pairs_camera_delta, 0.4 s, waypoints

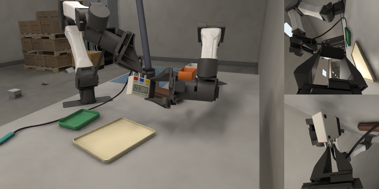R -12 -76 689, 90 42 8, -16 15 98, 13. L 23 -15 705, -98 -8 19, -11 98 -15, 60. Camera 319, -2 -95 -32

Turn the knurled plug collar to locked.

R: position x=+0 y=+0 z=+3 rotation rx=-2.9 ry=+21.5 rz=-4.1 grip=-5 | L: rotation rx=-0.2 ry=+0.1 rz=+0.0 grip=-10
